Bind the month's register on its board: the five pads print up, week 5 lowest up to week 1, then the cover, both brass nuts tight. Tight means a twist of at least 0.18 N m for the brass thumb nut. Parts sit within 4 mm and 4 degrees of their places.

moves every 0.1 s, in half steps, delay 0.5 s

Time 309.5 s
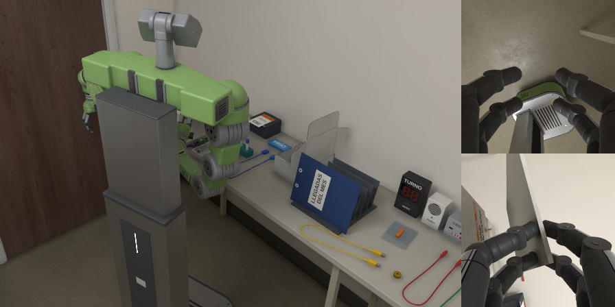C534 R459766725513481597512403480000t518494646i518509647m482509646r482494645e488764598 L356774717500600500587500550033t518525647i518475647m482475647r482525647e400728656

R501500497t500519490i500459468m500460466r500531482
hold
hold
R501496497502498499500
R501498497
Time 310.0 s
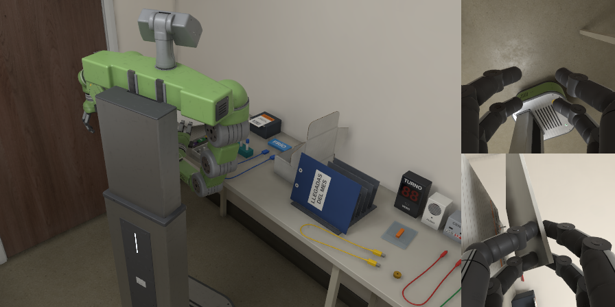C534 R458775725513480597512403479000t518494646i518508647m482509646r482494645e487763600 L356774717500600500587500550033t518525647i518475647m482475647r482525647e400728656

R501502497
R501504497501500497500
R501506497
R501510497502498499500
R501512497
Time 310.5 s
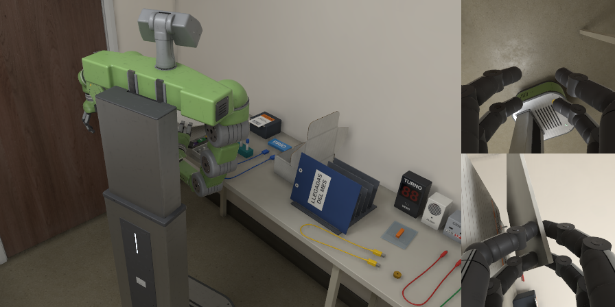C534 R458775725512481597512403479000t518494646i518508647m482508646r482493645e487763600 L356774717500600500587500550033t518525647i518475647m482475647r482525647e400728656

R503512496500500500500
R503512496494500501500
R500508496487498500500
R501506497482498500500
R501504497478498501500
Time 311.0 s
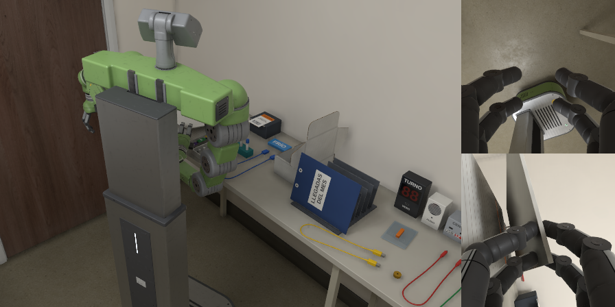C534 R458777725511481598511403480000t518494646i518508647m482508646r482493645e487763600 L356774717500600500587500550033t518525647i518475647m482475647r482525647e400728656

R499504498476498500500
R498504496478496499500
R499502498485496500500
R499500498489498501500
hold
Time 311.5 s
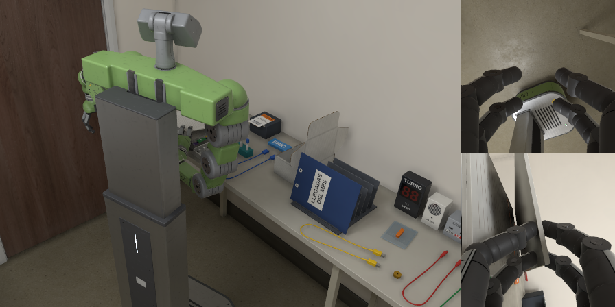C534 R458781725510490599511401489000t518493646i518508647m482508645r482493646e488764599 L356774717500600500587500550033t518525647i518475647m482475647r482525647e400728656

Rt500522488m500462468
R501498497500500500500
hold
hold
R500498496496500500500t500517492i500469479m500470479r500526487
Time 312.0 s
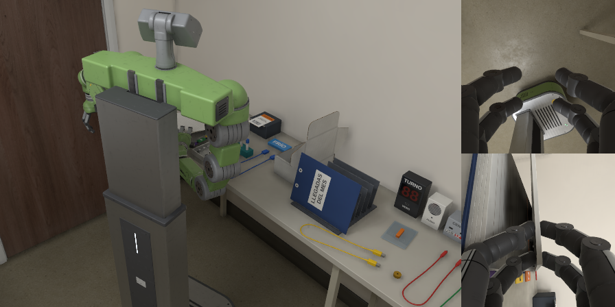C534 R458783725508508599512401507000t518492646i518507646m482507645r482492646e490764596 L356774717500600500587500550033t518525647i518475647m482475647r482525647e400728656

R500500496489500501500t500506497i500488494m500488494r500509496
R500502496481498502500t500499500i500501500m500501500r500499500
R500504496475498503500t500499500m500501500
R500506496470498503500t500499500i500502500m500502500r500499500
R500508496468496502500t500499499i500502499m500502499r500499499
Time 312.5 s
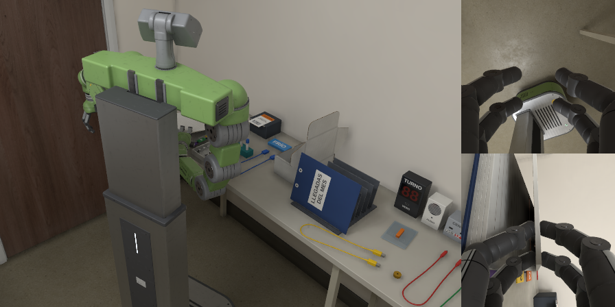C534 R458783725507508599512401508000t518492646i518507646m482507645r482492646e490764596 L356774717500600500587500550033t518525647i518475647m482475647r482525647e400728656

R500508496466496503500t500497499i500504499m500503499r500497499
R498508492469496504500i500503500m500503500r500497499
R495504485475498503500t500498499m500501500
R496504473481498502500m500499500r500498500
R496502462r500500501
